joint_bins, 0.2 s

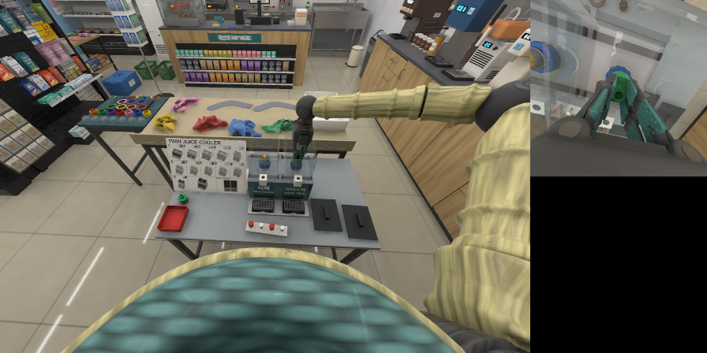R joints 106 38 64 103 -81 -71 62, 745 -140 269, 0 0 -100, -3 -100 0, 18. Torso joints 719. Base. Head 1 50. Camera 128 1 843, 64 2 -77, 3 -100 0

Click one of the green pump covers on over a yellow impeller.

128 128 128 128 128 128 128 78 128 128 128 128 128 128
